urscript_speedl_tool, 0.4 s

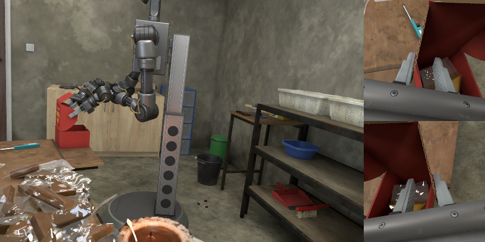R -656 328 1669, -47 62 -63, -80 0 60, 32. L -571 328 1530, -78 61 -15, -18 1 98, 32. Base. Camera 522, 2 19 98, 99 -10 0

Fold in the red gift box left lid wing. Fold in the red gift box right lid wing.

speedl(in_tool([0.003, -0.027, 0.004, 0.17, 0.00, -0.13]), a=5) # right
rq_move(190) # right
speedl(in_tool([0.004, 0.028, 0.004, -0.18, 0.00, 0.14]), a=5) # left
rq_move(190) # left
set_base([0.000, 0.000, 0.000])
